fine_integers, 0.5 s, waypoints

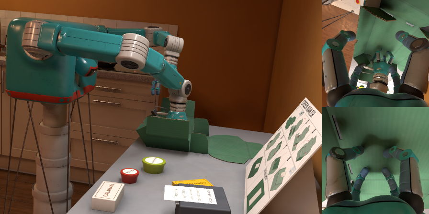R 509 -88 13, -1 0 -100, 75 66 -1, 52, tips 0 -37 122, 28 0 121, 0 29 121, -29 0 121. L 445 60 170, -7 -24 -97, 44 86 -25, 97, tips 0 55 123, 55 0 123, 0 -55 123, -55 0 123. Base. Camera 548 -1446 433, -7 98 -21, 99 9 9
50864,-8841,1299,-12851,-28615,105,5208,0,-3679,12170,2830,0,12095,0,2869,12070,-2860,0,12087,44518,5984,16998,-7180,-30178,3960,9687,0,5537,12260,5461,0,12312,0,-5491,12295,-5457,0,12318,0,0,0

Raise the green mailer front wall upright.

50846,-8881,-453,-12821,-28648,-143,5577,0,-3394,12256,3343,0,12273,0,3392,12249,-3464,0,12276,40512,3171,8975,-12910,-28574,-101,9679,0,5580,12288,5441,0,12301,0,-5514,12277,-5435,0,12306,21,0,1
